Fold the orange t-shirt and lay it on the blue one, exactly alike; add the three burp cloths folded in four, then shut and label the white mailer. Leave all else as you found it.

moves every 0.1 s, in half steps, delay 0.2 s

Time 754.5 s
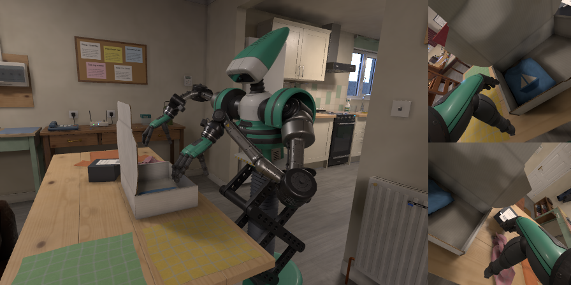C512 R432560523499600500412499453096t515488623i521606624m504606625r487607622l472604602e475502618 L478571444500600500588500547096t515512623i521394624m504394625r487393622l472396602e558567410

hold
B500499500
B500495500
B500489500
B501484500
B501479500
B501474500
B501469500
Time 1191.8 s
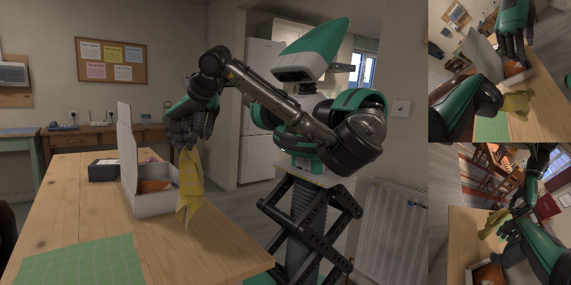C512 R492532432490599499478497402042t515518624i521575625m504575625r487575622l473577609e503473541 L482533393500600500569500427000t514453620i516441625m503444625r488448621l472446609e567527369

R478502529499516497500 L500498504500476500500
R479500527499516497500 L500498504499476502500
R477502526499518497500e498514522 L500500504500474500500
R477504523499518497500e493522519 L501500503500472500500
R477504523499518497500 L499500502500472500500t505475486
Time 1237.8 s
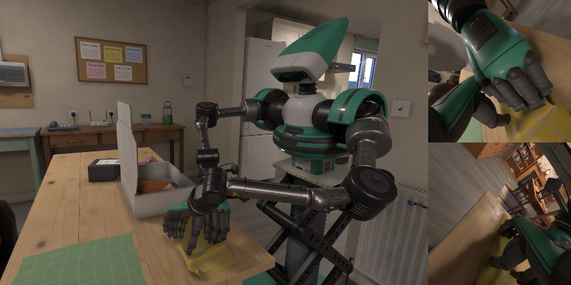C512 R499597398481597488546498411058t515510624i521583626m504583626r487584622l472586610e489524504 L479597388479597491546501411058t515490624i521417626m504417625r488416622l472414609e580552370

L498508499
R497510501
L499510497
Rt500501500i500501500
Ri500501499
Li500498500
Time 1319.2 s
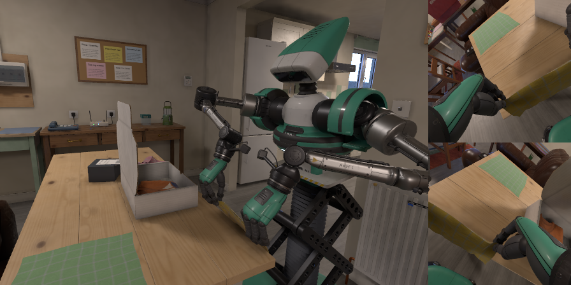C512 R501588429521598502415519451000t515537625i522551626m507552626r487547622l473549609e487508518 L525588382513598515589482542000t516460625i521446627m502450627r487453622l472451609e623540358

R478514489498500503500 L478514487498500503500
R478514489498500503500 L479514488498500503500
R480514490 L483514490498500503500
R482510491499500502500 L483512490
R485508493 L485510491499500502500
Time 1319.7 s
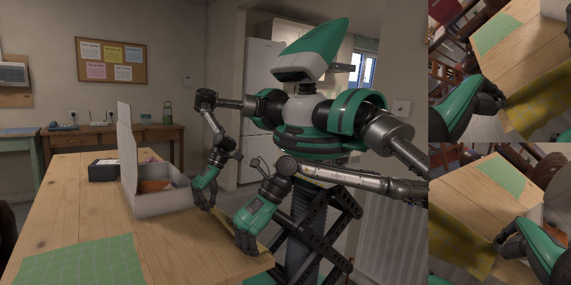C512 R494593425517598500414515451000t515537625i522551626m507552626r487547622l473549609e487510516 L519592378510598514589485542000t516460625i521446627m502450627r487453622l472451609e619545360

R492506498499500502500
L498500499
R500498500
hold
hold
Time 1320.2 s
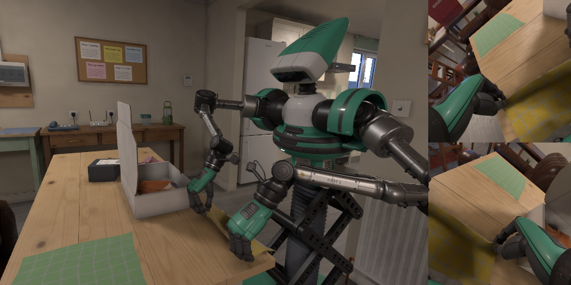C512 R492594424516599500414514451000t515537625i522551626m507552626r487547622l473549609e487511515 L516594377509599514589486542000t516460625i521446626m502450627r487453622l472451609e617547360

Rt505540479i497477489l499500500 Lt504462480i497524489m503513493r500499500
Rt503527487i498488494m498494495r499506500l498506501 Lt502475488i498514494m502504496r500493501l499494501
Rt501503497i499506499m497508499r499515500l498514501 Lt500500497i499496499m501490498r500484501l498487501
Rt500487499i500516500m497517500r499522500l500521500 Lt499515500i499487500m500483499r500483500l499478501
Rt500484500i500518499m498514499r500517500 Lt499518500i501483499r500483499l501483500
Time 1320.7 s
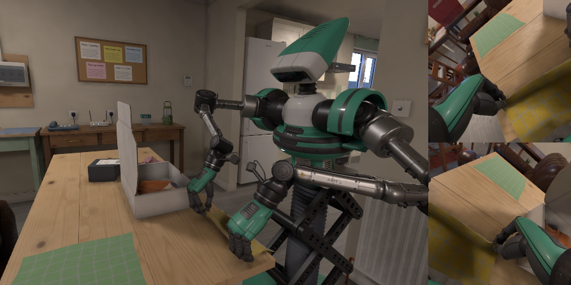C512 R492594424516599500414514451000t515538625i521553626m506553626r487550622l472552610e487511515 L516594377509599514589486542000t516460625i521446627m504448627r487450622l472448610e617547360

Rt500483501i500515500m499512500r501509500l501509499 Lt499518501m501487500
Rt500493501i500506500m500505500r501504500l501505500 Lt499508500i500494499m500494500l501496499
Lt500502500m500497500
Rt500501500 Lt500499500
Lm500501500
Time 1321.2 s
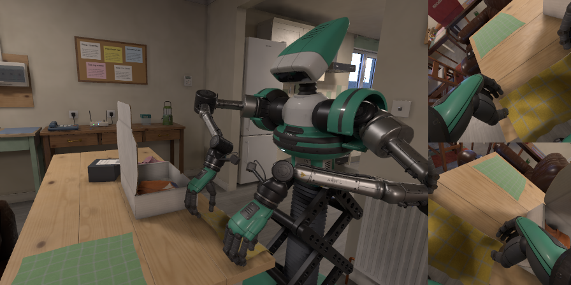C512 R492594424516599500414514451033t515523625i521571626m504570625r487570622l473572609e487511515 L516594377509599514589486542033t515477624i521430625m504429625r487430622l472428610e617547360

Rm500499500
L498498499
R498498499
R497496498 L498496499
R497494498 L497494498
R497494498 L495492497
R497492498 L497492498
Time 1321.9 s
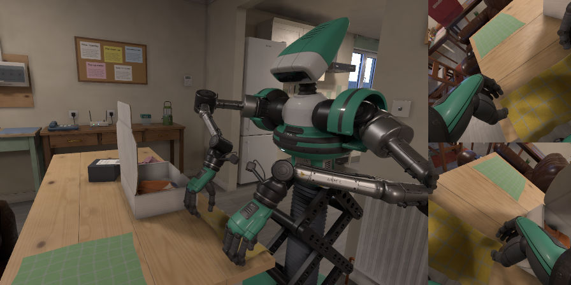C512 R491594424516599500414514451031t515524624i521570626m504570625r487571622l473573610e487511515 L516594377509599514589486542031t515476624i521430625m504430625r487430622l472428609e617547360

R498488499 L497490501
R498484499 L497484501
R502478501 L500476500
R503470502e501478505 L503470502
R507458504 L507460504
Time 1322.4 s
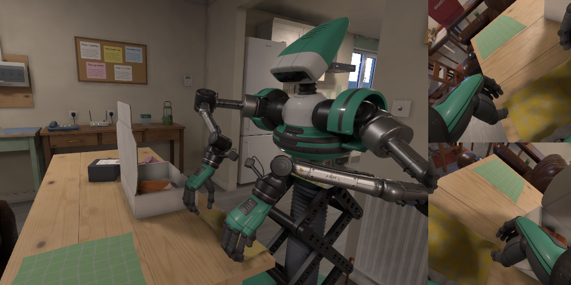C512 R491591423516599500414514451031t515524624i521570626m504570625r487571622l473573610e487510515 L515591376509599514589486542031t515476624i521430625m504430625r487430622l472428609e616547360

R507456504 L507456504
R505472503 L505472503
hold
L500500500
hold
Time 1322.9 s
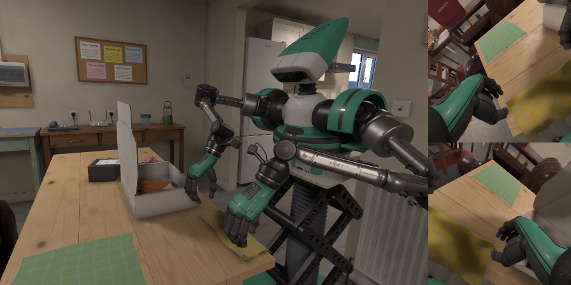C512 R492582424516599499414514451031t515524624i521570626m504570625r487571622l473573610e488505517 L516582377509599513589486543031t515476624i521430625m504430625r487430622l472428609e616544359

hold
hold
Re497520505
Re492552514
R501500498e492574516
Re495582516
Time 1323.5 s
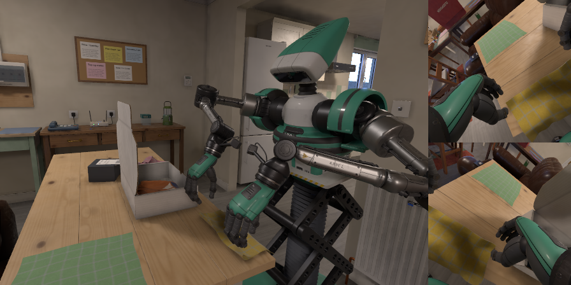C512 R492582424516599500414514450031t515524624i521570626m504570625r487571622l473573610e487507518 L516582377509599514589486542031t515476624i521430625m504430625r487430622l472428609e616544359

Re502580513
R502502501e507582511
Re512580507
R502502501500498500500e517580503
R501500498e522578499
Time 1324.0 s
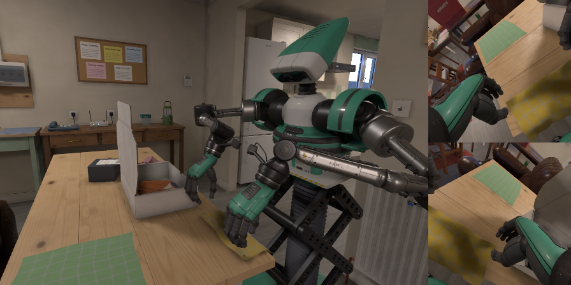C512 R492582424516599499414514451031t515524624i521570626m504570625r487571622l473573610e487528521 L516582377509599514589486542031t515476624i521430625m504430625r487430622l472428609e616544359

R501498498e526576495
R503500499e531576491
Re538574488
Re543570484
R501500498e546566481
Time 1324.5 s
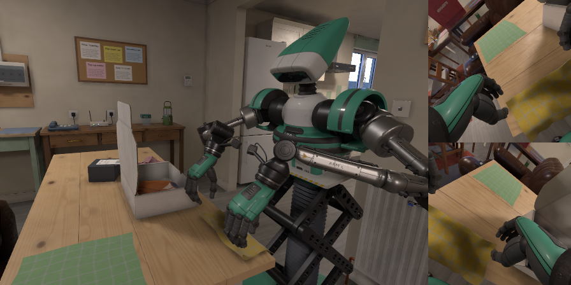C512 R492582424517599500414514450031t515524624i521570626m504570625r487571622l473573610e493549520 L516582377509599514589486542031t515476624i521430625m504430625r487430622l472428609e616544359

Re551564477
Re556560473
R503500499e560556471
R504498498499498502500e564550468
R505498499t500495500i500504500m500505500r500504500l500504500e557540471 L500498500500502500500t500501500i500499500m500499500r501499500l500499500
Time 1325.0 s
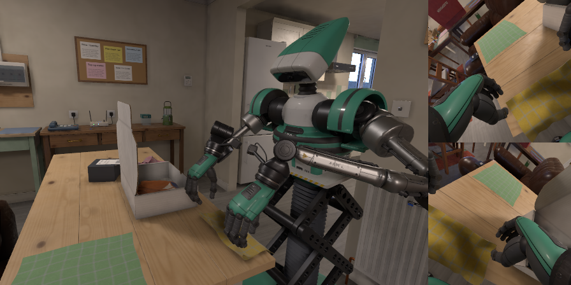C512 R492582424517599499414514451031t515524624i521570626m504570625r487571622l473573610e507567514 L516582377509599514589486542031t515476624i521430625m504430625r487430622l472428609e616544359

R508496502498500503500t500493500i500506500m500507500r500506500l500506500e533522487 L499494502499508502500
R511496505499500506500m500506500 L497492501499514502500
R513494506498498508500t500497500 L496492502499516502500r500499500
R514496504496498507500 L496494502498518503500
R515494502496500507500 L496494502498518503500
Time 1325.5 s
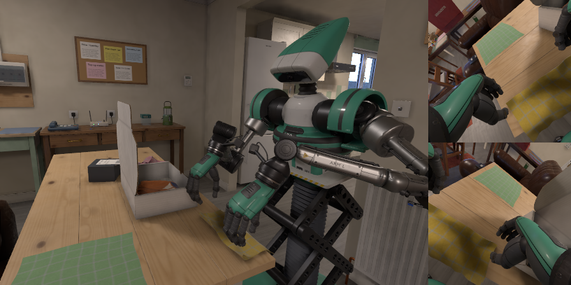C512 R493582424514599498414512450042t515518624i521575626m504576625r487576622l473578610e518576509 L516581377509599513592487537033t515477624i521429625m504429625r488429622l472427609e616543359

R517494503496500507500 L496496502499520502500
R519496504496498507500 L495494504499522502500
R519496504498498508500 L496494507501522503500
R519496504497498510500 L495494509500522504500
R520498502495498509500 L496496507498522503500e499492497
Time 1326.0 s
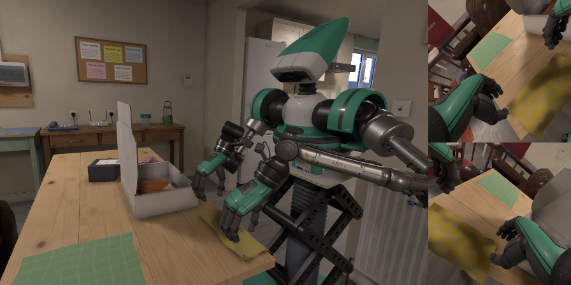C512 R497580425508600495414504449044t515517624i521576626m504576625r487576622l473579610e519577512 L515580378509599509597489520033t515477624i521429625m504429625r488428622l472427609e616543358

R520498502495498509500 L495496509498524503500
R521498501495498509500 L493496508498526503500
R521498501495498509500 L494498510498526503500
R522498502495498511500 L494498510498526503500
R522500502495498511500 L494498510498528503500
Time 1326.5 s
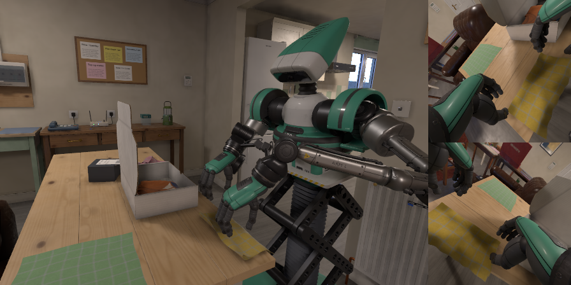C512 R502580426499600491415494447044t515517624i521576626m504576625r487576622l473579610e521579515 L513579380508600506600492498033t515477624i521429625m504429625r488428622l472427609e615542358

R522500499494498510500 L494498513498528503500
R522500499493500512500 L494498513501528503500
R522500502492500514500 L494500513501528503500
R523502500491500518500 L492500516500528504500
R524504498490500520500 L493502519500528504500
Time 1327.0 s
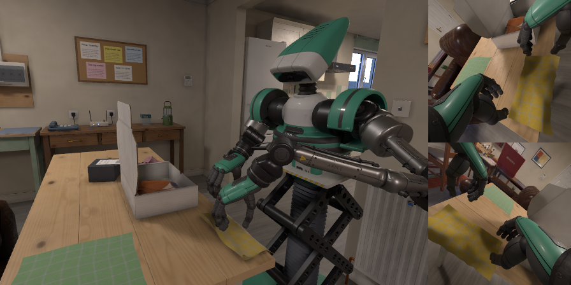C512 R507579425488598485417482447044t515517624i521576626m504576625r487576622l473579610e522580518 L512579383506600503596495472033t515477624i521429625m504429625r488428622l472427609e613543359

R525506497488500521500 L493504519501530503500
R524508496488500521500 L492506521501530503500
R522510495488500521500 L491506523501528503500
R522510495489500519500 L490506524501528503500
R525512494489500519500e502502508 L490508524501528503500
